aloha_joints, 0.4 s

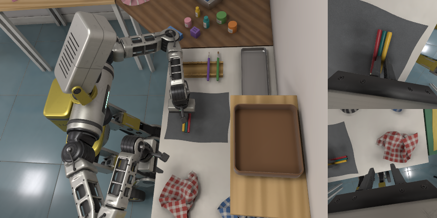R joints 99 64 -82 143 91 -94 79, 316 -201 161, 26 0 -97, 0 -100 0, 45. L joints 71 29 -82 111 74 -95 -10, 373 67 25, 0 0 -100, -100 0 0, 10. Torso joints 326. Base. Camera 549 -502 1222, -20 44 -88, 98 10 -17
[1.239, 0.498, -1.423, 1.937, 1.299, -1.661, -0.170, 0.09, 1.732, 1.112, -1.431, 2.499, 1.585, -1.633, 1.388, 0.41, 0.326, 0.000, 0.000, 0.000]

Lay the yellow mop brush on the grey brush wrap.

[1.239, 0.500, -1.423, 1.939, 1.299, -1.661, -0.169, 0.23, 1.732, 1.112, -1.431, 2.499, 1.585, -1.633, 1.387, 0.41, 0.326, 0.000, 0.000, 0.000]
